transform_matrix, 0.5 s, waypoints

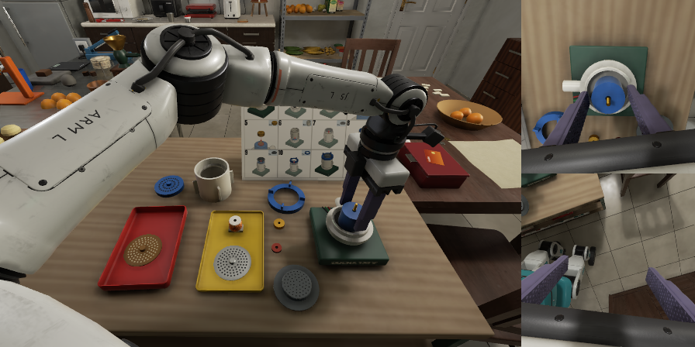R 301 -322 403, 0 0 -100, 0 -100 0, 128. L 545 13 97, 0 0 -100, -81 -59 0, 63. Base. Head 27 41. Camera 145 38 509, 67 34 -66, 45 -89 0
right matrix: 1.000 0.000 0.000 0.301 0.000 -1.000 0.000 -0.322 0.000 0.000 -1.000 0.403; gripper: 0.128
left matrix: 0.588 -0.809 -0.003 0.545 -0.809 -0.588 -0.001 0.013 -0.001 0.002 -1.000 0.097; gripper: 0.063
base: 0.000 0.000 0.000
head: 0.470 0.714

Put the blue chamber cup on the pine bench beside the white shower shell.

left matrix: 0.588 -0.809 0.001 0.545 -0.809 -0.588 -0.002 0.013 0.002 0.000 -1.000 0.097; gripper: 0.023
